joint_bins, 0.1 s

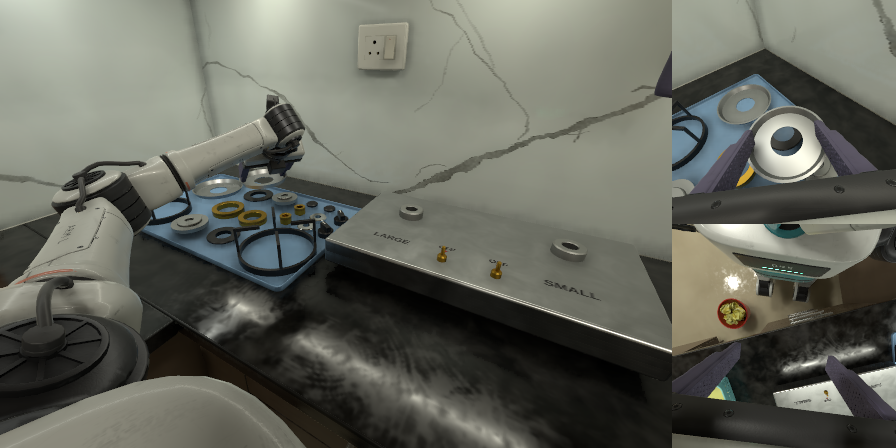R joints 159 -4 -111 52 -20 115 -120, 304 27 353, 0 0 -100, 0 100 0, 128. L joints 69 86 -56 83 -145 89 72, 414 789 93, 13 79 -60, 99 -16 0, 90. Torso joints 218. Base. Head 54 29. Camera 124 73 354, 52 71 -48, 81 -59 0

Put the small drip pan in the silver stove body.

128 128 128 128 128 128 128 255 129 124 130 137 127 137 131 185 128 128 128 128 128 128
